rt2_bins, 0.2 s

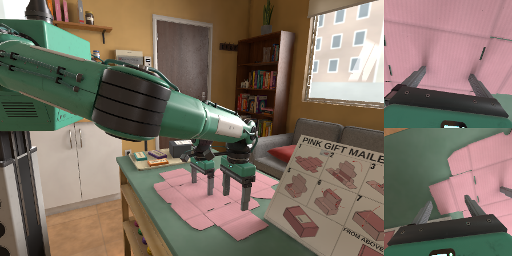R 657 -195 91, -2 -1 -100, -35 94 0, 83. L 588 45 15, 1 1 -100, -44 90 0, 109. Base. Camera 475 -792 436, 8 98 -21, 100 -8 1

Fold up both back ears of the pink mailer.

0 138 136 125 128 128 128 156 121 127 128 128 128 118 0 128 128 128
